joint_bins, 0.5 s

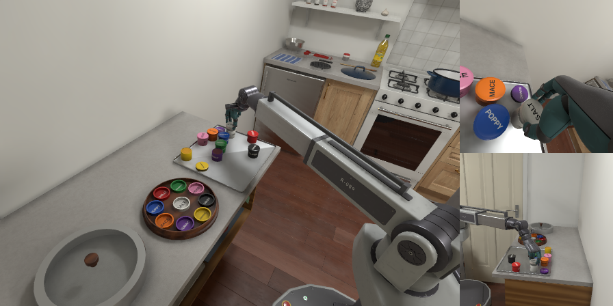R joints 50 93 262 -7 -57 12, 590 -660 936, 0 0 -100, 49 -87 0, 47, tips 15 15 122, 25 77 123, 6 77 123, -8 29 65, -17 31 56. Torso joints 601. Camera 508 419 1565, 5 -80 -60, -99 -13 9

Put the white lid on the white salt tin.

128 123 127 127 133 129 89 128 128 128 128 128 128 128 128 128 128 128 128 128 128 128 128
